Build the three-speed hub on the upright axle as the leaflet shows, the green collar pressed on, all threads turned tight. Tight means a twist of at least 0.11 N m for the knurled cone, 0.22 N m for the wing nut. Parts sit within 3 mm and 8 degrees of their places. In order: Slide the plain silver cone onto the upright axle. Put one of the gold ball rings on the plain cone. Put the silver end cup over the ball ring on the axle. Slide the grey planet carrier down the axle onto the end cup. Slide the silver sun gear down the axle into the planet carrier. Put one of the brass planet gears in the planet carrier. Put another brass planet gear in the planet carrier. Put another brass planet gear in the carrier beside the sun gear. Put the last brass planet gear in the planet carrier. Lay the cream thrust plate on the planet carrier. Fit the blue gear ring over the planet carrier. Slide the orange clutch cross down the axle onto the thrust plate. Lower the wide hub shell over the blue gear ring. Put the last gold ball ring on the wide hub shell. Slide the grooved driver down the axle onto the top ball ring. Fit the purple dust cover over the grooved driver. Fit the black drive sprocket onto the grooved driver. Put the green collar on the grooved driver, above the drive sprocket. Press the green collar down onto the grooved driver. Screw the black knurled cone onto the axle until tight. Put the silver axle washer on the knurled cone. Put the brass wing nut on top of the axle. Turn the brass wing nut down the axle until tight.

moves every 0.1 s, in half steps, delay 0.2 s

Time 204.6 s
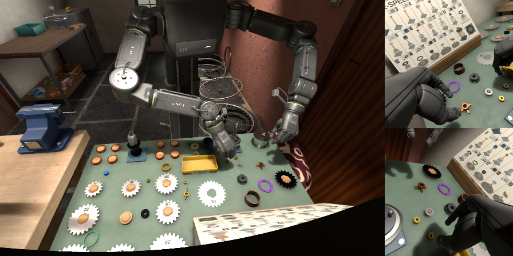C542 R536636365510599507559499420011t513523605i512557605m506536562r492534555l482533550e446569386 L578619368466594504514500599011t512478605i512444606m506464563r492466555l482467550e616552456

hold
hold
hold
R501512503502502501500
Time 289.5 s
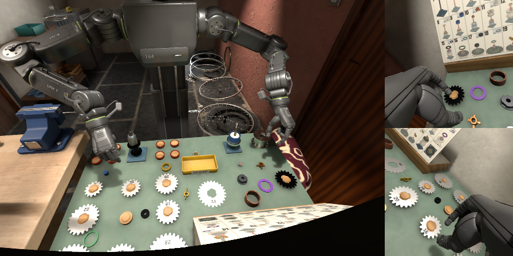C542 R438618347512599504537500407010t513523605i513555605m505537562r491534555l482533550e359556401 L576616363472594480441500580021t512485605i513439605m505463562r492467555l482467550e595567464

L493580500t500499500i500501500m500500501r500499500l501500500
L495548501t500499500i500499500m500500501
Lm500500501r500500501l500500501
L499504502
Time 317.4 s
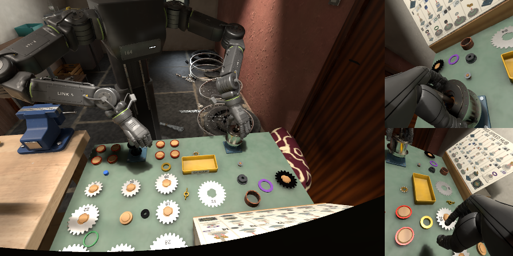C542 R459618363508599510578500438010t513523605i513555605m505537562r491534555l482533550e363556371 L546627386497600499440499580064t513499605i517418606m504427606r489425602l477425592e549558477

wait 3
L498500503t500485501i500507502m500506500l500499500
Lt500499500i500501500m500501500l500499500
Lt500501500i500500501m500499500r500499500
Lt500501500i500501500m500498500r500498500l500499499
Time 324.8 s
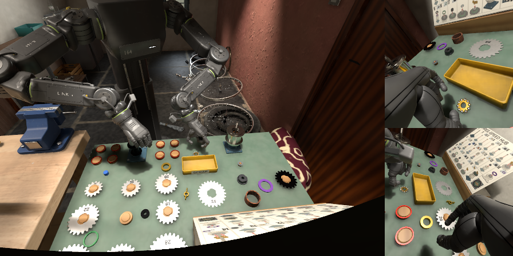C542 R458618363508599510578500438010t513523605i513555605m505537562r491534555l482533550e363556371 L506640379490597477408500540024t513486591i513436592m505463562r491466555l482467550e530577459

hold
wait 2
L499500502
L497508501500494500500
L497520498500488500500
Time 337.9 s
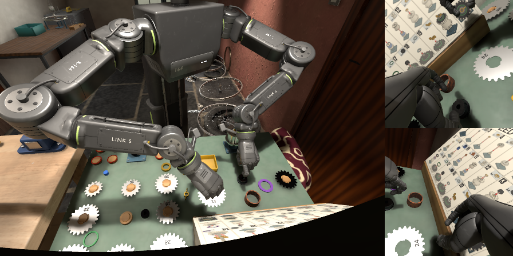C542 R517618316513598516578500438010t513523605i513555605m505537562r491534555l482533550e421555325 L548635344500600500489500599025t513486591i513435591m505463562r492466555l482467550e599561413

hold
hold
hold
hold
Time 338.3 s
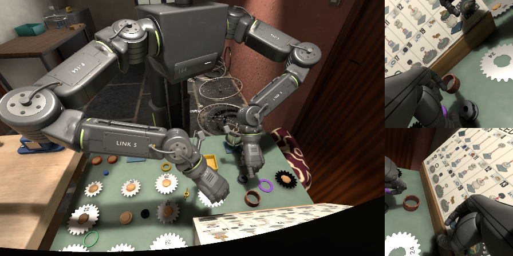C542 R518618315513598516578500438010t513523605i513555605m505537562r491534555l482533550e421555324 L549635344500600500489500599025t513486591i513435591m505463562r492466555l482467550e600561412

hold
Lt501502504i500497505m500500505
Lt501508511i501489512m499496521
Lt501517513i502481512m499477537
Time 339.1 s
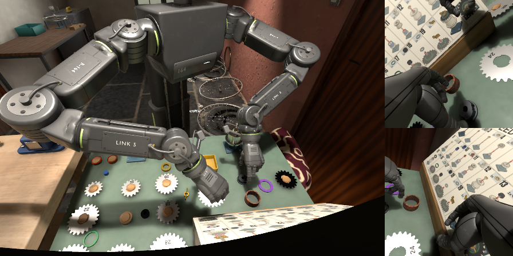C542 R519618315513598516578500438010t513523605i513555605m505537562r491534555l482533550e422555324 L549635343500600500489500599060t514503604i516415604m505444599r492466555l482467550e600561412

hold
hold
hold
L501496503t500491501i500504501m500505500
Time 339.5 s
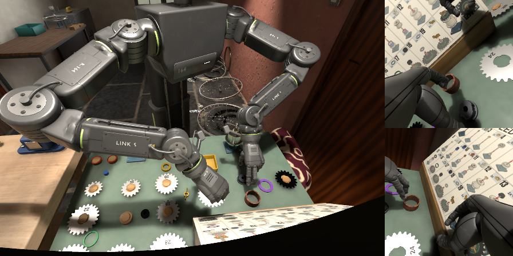C542 R519618315513598516578500438010t513523605i513555605m505537562r491534555l482533550e422555324 L549635343500600500489500599081t513510603i519410604m505412605r492466555l482467550e600561412

L501492503t500485501i500510501m500510500
L501488503t500485501i500512501m500512500
L501488503t499488500i500512500m500512500
Li500511500m500511500
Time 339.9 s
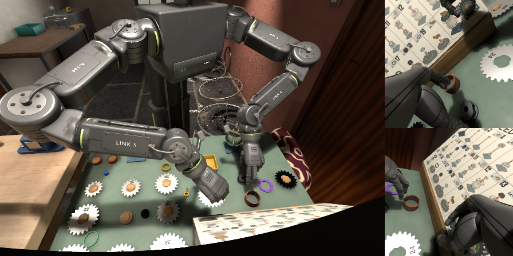C542 R519618315513598516578500438010t513523605i513555605m505537562r491534555l482533550e422555324 L549634343500600500489500599069t513500604i520418606m505418605r492466555l482467550e600560412

L501496503t500494500i500501500m500501500
Lt501490500i500502500m500503500r500500498l500500498
L501500503t500499500i500503500m500503500r499500500l500501500
L501504503t500498500i500503500m500504500
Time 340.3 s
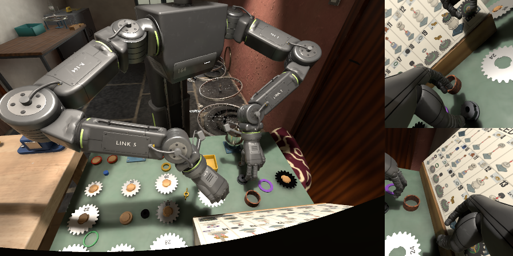C542 R519618315513598516578500438010t513523605i513555605m505537562r491534555l482533550e422555324 L549633343500600500489500599050t513490604i520428606m505427605r492466555l482467550e601559412

L501508503t500504500i500502500r500500501
L501510503t500503500
L501508503
hold
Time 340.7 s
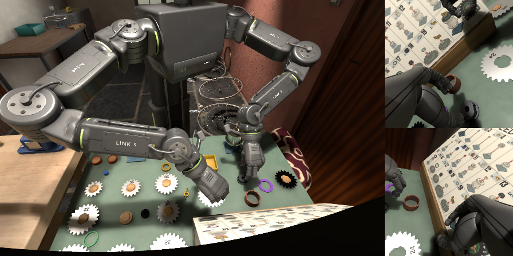C542 R519618315513598516578500438010t513523605i513555605m505537562r491534555l482533550e422555324 L549634343500600500489500599045t513488604i520431606m505431605r492466555l482468550e600560412

L501502503
hold
hold
hold
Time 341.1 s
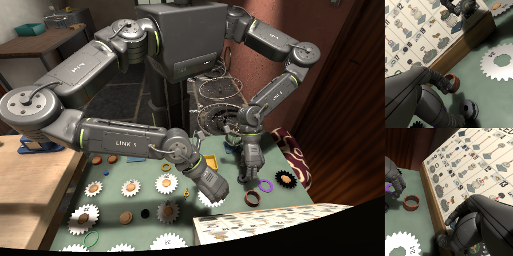C542 R519618315513598516578500438010t513523605i513555605m505537562r491534555l482533550e422555324 L550635343500600500489500599046t513490604i520431606m505431605r492466555l482468550e600561412

L499498502e500512507
Le498536520
Le495558532
Le490572541
Le487576543
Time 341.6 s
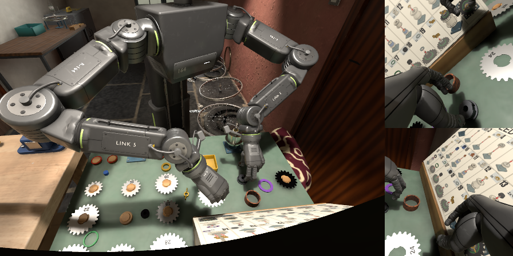C542 R519618315513598516578500438010t513523605i513555605m505537562r491534555l482533550e422555324 L549635343500600500489500599046t513490604i520431606m505431605r492466555l482468550e600566415

Le486558531
hold
hold
hold
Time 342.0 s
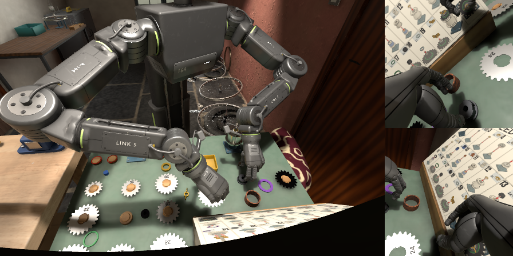C542 R519618315513598516578500438010t513523605i513555605m505537562r491534555l482533550e422555324 L549635343500600500489500599046t513490604i520431606m505431605r492466555l482468550e599575420

hold
L500520504
L500538504
L498550503
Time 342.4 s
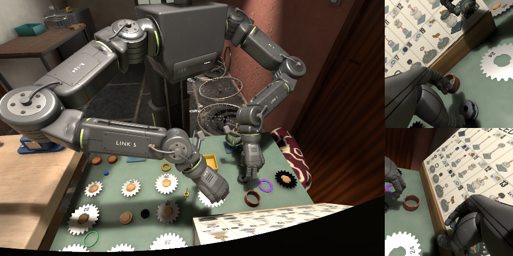C542 R519618315513598516578500438010t513523605i513555605m505537562r491534555l482533550e422555324 L549636343500600500489500599046t513490604i520431606m505431605r492466555l482468550e598577421

L500548504
L500542504
L500532504
L498520503
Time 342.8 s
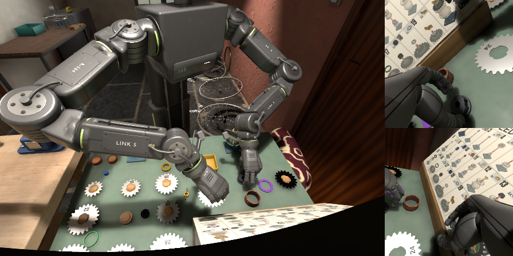C542 R519618315513598516578500438010t513523605i513555605m505537562r491534555l482533550e422555324 L549644344500600500489500599046t513490604i520431606m505431605r492466555l482468550e596581422

hold
hold
Lt500497500i500502500m500503500
Lt500495500i500504500m500505500
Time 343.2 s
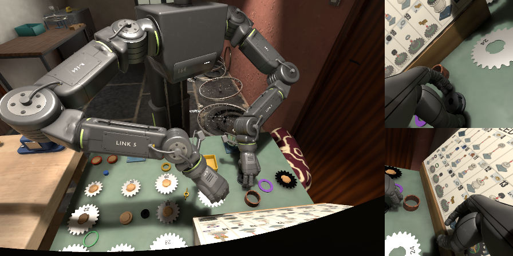C542 R519618315513598516578500438010t513523605i513555605m505537562r491534555l482533550e422555324 L549647344500600500489500599046t513490604i520431606m505431605r492466555l482468550e595582422

Lt500495500i500505500m500505500
Lt500496500i500505500m500505500
Lt500496500i500506500m500505500
Lt500496500i500506500m500505500
Lt500496500i500506500m500505500
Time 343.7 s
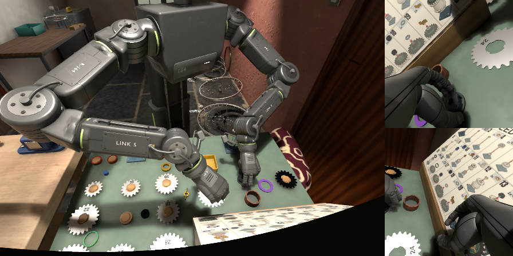C542 R519618315513598516578500438010t513523605i513555605m505537562r491534555l482533550e422555324 L549647344500600500489500599036t513485604i520436606m505436605r492466555l482468550e595582422

Lt500501500m500501500
Lt500495499i500503499m500503499
Lt501488498i500504499m500505498r500500498l501499498
Lt501483496i499506498m500507497
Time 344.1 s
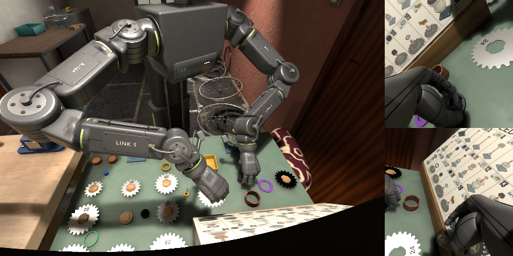C542 R519618315513598516578500438010t513523605i513555605m505537562r491534555l482533550e422555324 L549647344500600500489500599031t513484605i520441606m505440606r492466555l482468550e595582422

Lr500500497
Lt501484496i499508498m500509497l500500498
Lr500500498
Lr500500498l500500498
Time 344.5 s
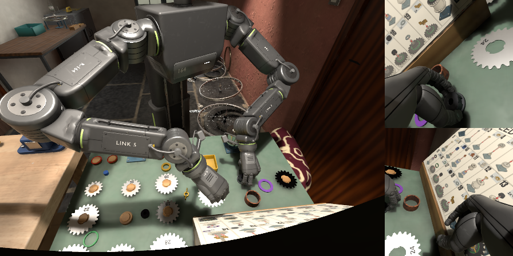C542 R519618315513598516578500438010t513523605i513555605m505537562r491534555l482533550e422555324 L549647344500600500489500599029t513482604i520441605m505440605r492466552l482467548e595582422

hold
Lr500500498l501499498
L502494501
L502486501r500500498l500500498
L501476503500502500500
L499470506500510500500
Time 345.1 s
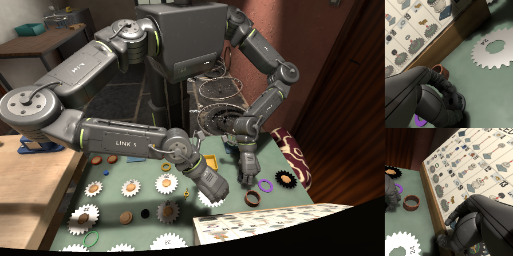C542 R519618315513598516578500438010t513523605i513555605m505537562r491534555l482533550e422555324 L549647344500600500489500599029t513482604i520442605m505440606r492466550l483466545e595582422

L497464512500520500500t502485497r499499499l500499499
L494458522500532500500
L494454531500540500500e535450511
L494452538500546500500
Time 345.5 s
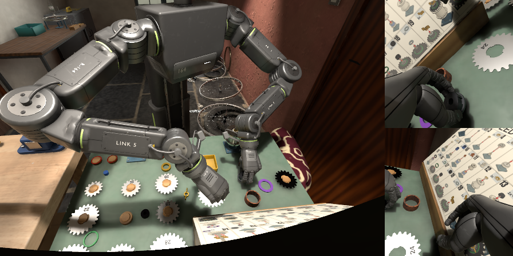C542 R519618315513598516578500438010t513523605i513555605m505537562r491534555l482533550e422555324 L549642345500600500496500600029t513482604i520442605m505440606r492466548l482466543e598578423

L494452543500546500500r500499499
L496452544502548501500
L497454545502548501500
L497454545502548501500
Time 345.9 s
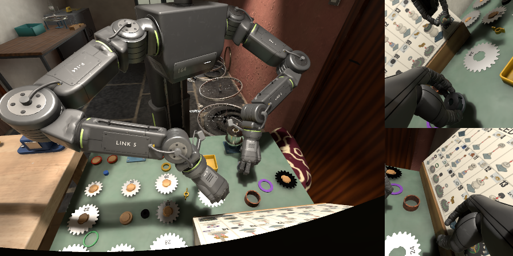C542 R519618315513598516578500438010t513523605i513555605m505537562r491534555l482533550e422555324 L548635350500600500519500598029t513482604i520442605m505440606r491465548l482465543e603571426

L497454545500546500500
L497452545500546500500
L499454546500548500500e522424510
L499454546502548501500
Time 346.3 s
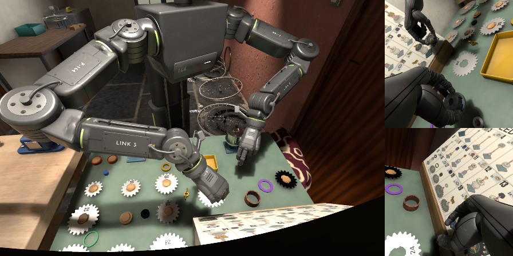C542 R519618315513598516578500438010t513523605i513555605m505537562r491534555l482533550e422555324 L548626358500600500549500587029t513482604i520442605m505440606r491465547l482465543e610558430

L499454546502548501500
L499454546502548501500
L496452546502548501500
L496454546501548503500
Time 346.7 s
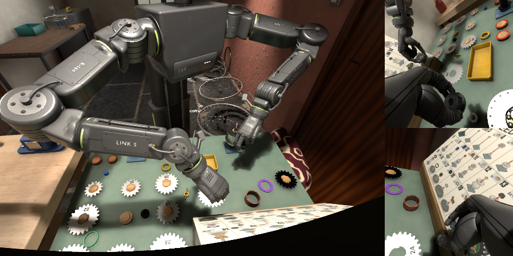C542 R519618315513598516578500438010t513523605i513555605m505537562r491534555l482533550e422555324 L547618366500600500572500569029t513482604i520442605m505440606r491465547l482465543e613545432

L496454546499548502500
L498456547500548500500
L499458550500548500500
L498460552502548501500
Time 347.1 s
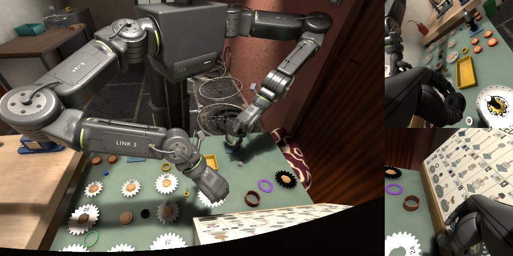C542 R519618315513598516578500438010t513523605i513555605m505537562r491534555l482533550e422555324 L547610374500600499589500546029t513482604i520442605m505440606r491465547l482465543e614540436

L498470552502546501500
L496484551502542501500
L498500543502538501500
L499514530500532500500e499508495
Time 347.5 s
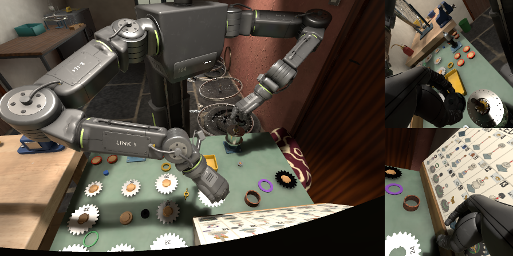C542 R519618315513598516578500438010t513523605i513555605m505537562r491534555l482533550e422555324 L547605381500600499597500523029t513482604i520442605m505440606r491465547l482465543e615539439

L500518516500524500500
hold
hold
L499500502
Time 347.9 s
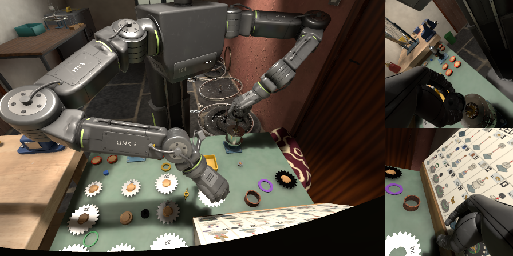C542 R519618315513598516578500438010t513523605i513555605m505537562r491534555l482533550e422555324 L547606387500600500600501503029t513482604i520442605m505440606r491465547l482465543e615541439

hold
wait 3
L496500502
hold
hold
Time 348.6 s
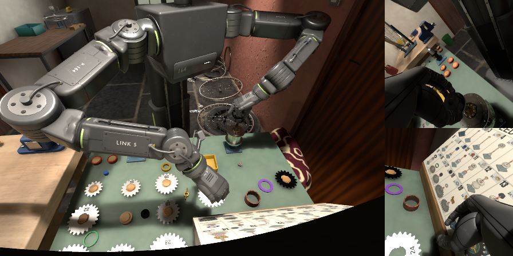C542 R519618315513598516578500438010t513523605i513555605m505537562r491534555l482533550e422555324 L547607387500600500600500501029t513482604i520442605m505440606r491465547l482465543e615541439

L499498502
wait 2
L499504502501498498500
L499510502501496498500
L499514502
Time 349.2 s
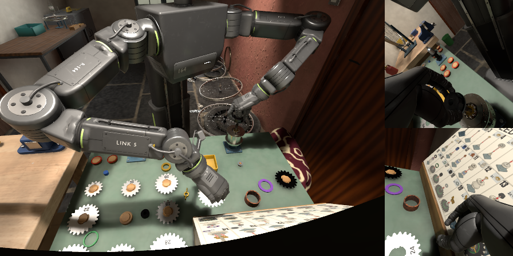C542 R519618315513598516578500438010t513523605i513555605m505537562r491534555l482533550e422555324 L547607387500600500600500501029t513482604i520442605m505440606r491465547l482465543e615541439

L499516502
L501518503
L501524503
L501536503
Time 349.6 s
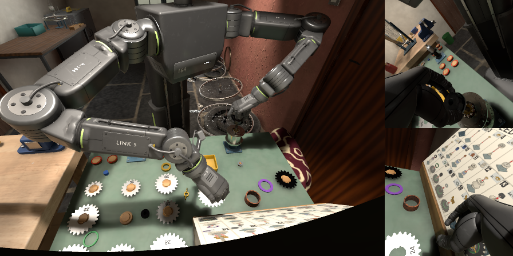C542 R519618315513598516578500438010t513523605i513555605m505537562r491534555l482533550e422555324 L547610387500600501600500503029t513482604i520442605m505440606r491465547l482465543e615542438

L499548502
L499546502
L498536503
L498520503
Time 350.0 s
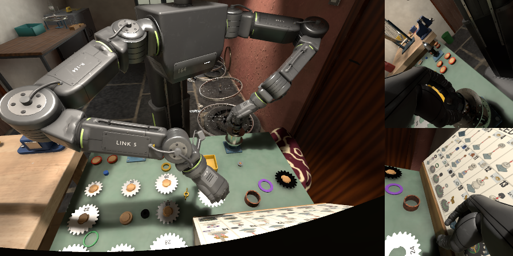C542 R519618315513598516578500438010t513523605i513555605m505537562r491534555l482533550e422555324 L547618387500600501600500503029t513482604i520442605m505440606r491465547l482465543e614547437

hold
L501502503
hold
hold
